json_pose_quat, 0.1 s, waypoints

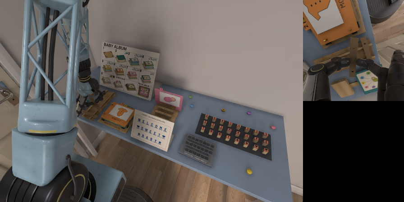R 515 281 869, -4 2 -100, -87 50 5, 12, tips 0 -20 158, 30 117 164, 0 16 161, -30 116 164. Base. Camera 51 -281 1540, 63 26 -73, 34 -94 -4
{"arm": {"position": [0.515, 0.281, 0.869], "rotation": [0.014, 0.500, -0.866, -0.019], "gripper": 0.012, "thumb": [0.000, -0.020, 0.158], "index": [0.030, 0.117, 0.164], "middle": [0.000, 0.016, 0.161], "ring": [-0.030, 0.116, 0.164]}, "base": [0.000, 0.000, 0.000]}

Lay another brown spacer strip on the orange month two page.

{"arm": {"position": [0.515, 0.272, 0.868], "rotation": [0.012, 0.419, -0.908, -0.015], "gripper": 0.000, "thumb": [0.000, -0.018, 0.157], "index": [0.030, 0.120, 0.161], "middle": [0.000, 0.014, 0.159]}, "base": [-0.001, 0.000, 0.000]}
